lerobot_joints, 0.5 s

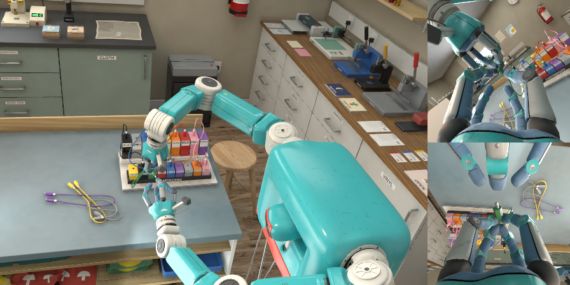R joints 78 72 -64 109 89 -105 93, 436 -355 240, 2 -26 -96, 76 -62 18, 4, tips 0 -11 122, 14 0 122, 0 7 119, -6 0 119. L joints 69 -3 -81 56 -133 -32 -68, 429 -284 219, 8 -96 25, -100 -8 0, 30, tips 0 22 123, 22 0 123, 0 -22 123, -22 0 123. Torso joints 511. Base. Camera 601 750 1123, -26 -79 -56, -97 23 12
{"right_j1.pos": 77.7, "right_j2.pos": 72.0, "right_j3.pos": -63.6, "right_j4.pos": 109.4, "right_j5.pos": 88.6, "right_j6.pos": -105.3, "right_j7.pos": 93.3, "right_grip.pos": 3, "right_thumb_x.pos": 0.0, "right_thumb_y.pos": -10.6, "right_thumb_z.pos": 121.7, "right_index_x.pos": 14.3, "right_index_y.pos": 0.0, "right_index_z.pos": 122.4, "right_middle_x.pos": 0.0, "right_middle_y.pos": 6.8, "right_middle_z.pos": 119.1, "right_ring_x.pos": -5.7, "right_ring_y.pos": 0.0, "right_ring_z.pos": 118.8, "left_j1.pos": 69.3, "left_j2.pos": -2.9, "left_j3.pos": -80.8, "left_j4.pos": 55.7, "left_j5.pos": -133.4, "left_j6.pos": -31.7, "left_j7.pos": -67.6, "left_grip.pos": 24, "left_thumb_x.pos": 0.0, "left_thumb_y.pos": 21.8, "left_thumb_z.pos": 123.0, "left_index_x.pos": 21.9, "left_index_y.pos": 0.0, "left_index_z.pos": 123.4, "left_middle_x.pos": 0.0, "left_middle_y.pos": -22.0, "left_middle_z.pos": 123.1, "left_ring_x.pos": -21.6, "left_ring_y.pos": 0.0, "left_ring_z.pos": 123.4, "t1.pos": 511.1, "forward.pos": 0.0, "left.pos": 0.0, "turn_left.pos": 0.0}

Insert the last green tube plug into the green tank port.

{"right_j1.pos": 89.9, "right_j2.pos": 64.7, "right_j3.pos": -79.1, "right_j4.pos": 111.5, "right_j5.pos": 89.2, "right_j6.pos": -106.1, "right_j7.pos": 112.1, "right_grip.pos": 0, "right_thumb_x.pos": 0.0, "right_thumb_y.pos": -2.9, "right_thumb_z.pos": 117.5, "right_index_x.pos": -0.7, "right_index_y.pos": 0.0, "right_index_z.pos": 114.4, "right_middle_x.pos": 0.0, "right_middle_y.pos": -0.7, "right_middle_z.pos": 114.6, "right_ring_x.pos": 1.7, "right_ring_y.pos": 0.0, "right_ring_z.pos": 114.3, "left_j1.pos": 69.4, "left_j2.pos": -3.2, "left_j3.pos": -80.7, "left_j4.pos": 55.5, "left_j5.pos": -133.4, "left_j6.pos": -31.6, "left_j7.pos": -67.6, "left_grip.pos": 24, "left_thumb_x.pos": 0.0, "left_thumb_y.pos": 21.4, "left_thumb_z.pos": 123.0, "left_index_x.pos": 21.9, "left_index_y.pos": 0.0, "left_index_z.pos": 123.5, "left_middle_x.pos": 0.0, "left_middle_y.pos": -21.9, "left_middle_z.pos": 123.2, "left_ring_x.pos": -21.8, "left_ring_y.pos": 0.0, "left_ring_z.pos": 123.4, "t1.pos": 510.6, "forward.pos": 0.1, "left.pos": 0.0, "turn_left.pos": 0.0}
